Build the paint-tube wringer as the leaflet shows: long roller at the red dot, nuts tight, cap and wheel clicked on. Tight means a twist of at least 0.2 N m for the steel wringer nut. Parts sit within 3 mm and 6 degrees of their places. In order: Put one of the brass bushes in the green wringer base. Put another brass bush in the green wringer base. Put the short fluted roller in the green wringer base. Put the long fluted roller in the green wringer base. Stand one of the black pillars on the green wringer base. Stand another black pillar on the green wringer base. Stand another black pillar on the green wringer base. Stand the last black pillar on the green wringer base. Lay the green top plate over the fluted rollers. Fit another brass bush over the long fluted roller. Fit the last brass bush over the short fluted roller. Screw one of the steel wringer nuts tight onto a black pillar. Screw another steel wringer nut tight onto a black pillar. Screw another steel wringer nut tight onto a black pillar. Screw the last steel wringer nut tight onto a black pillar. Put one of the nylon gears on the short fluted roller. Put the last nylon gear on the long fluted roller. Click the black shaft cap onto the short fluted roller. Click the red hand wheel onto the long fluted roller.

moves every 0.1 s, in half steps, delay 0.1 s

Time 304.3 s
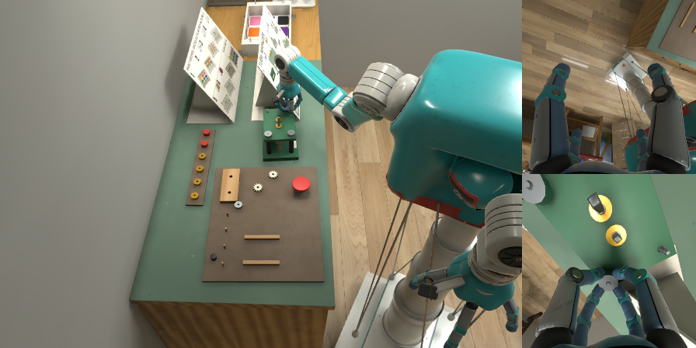C551 R506763542500600500487500599020t500483623i516500623m500516623r483500623e552720487 L567666317500600500412500548126t500573623i573500623m500427623r427500623e637629302

R498496499502606501500m499483491
R498496499502606501500t500514493i480500489m499480489r518500490
R498494499502604501500t500513494i481500490m499481490r517500491
R498494499500596500500t500514493i479500488m499479489r519500490
R498496499500560500500t500516492i477500486m499477487r521500488
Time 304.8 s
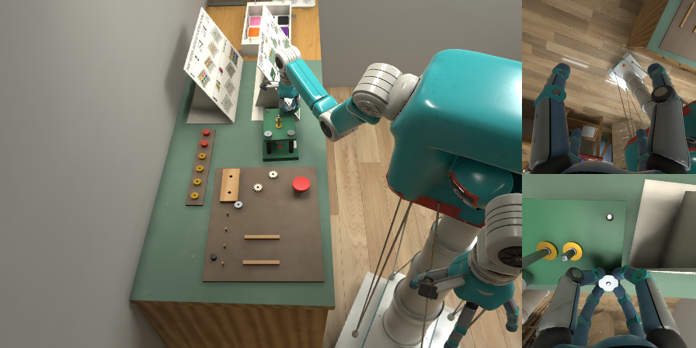C551 R507764542500600500574500567020t500483623i516500623m500516623r483500623e542724481 L567666317500600500412500548126t500573623i573500623m500427623r427500623e637629302

R498496499500522500500t500517491i476500485m498476485r522500487
Rm498476485
Rm498476485
Rt500512494i481500490m499481490r517500491
Rt500504498i493500497m499493497r506500497
Rt500499500i501500500m500501500r499500500
R498496499502494501500t500498500i502500500m500502500r498500500
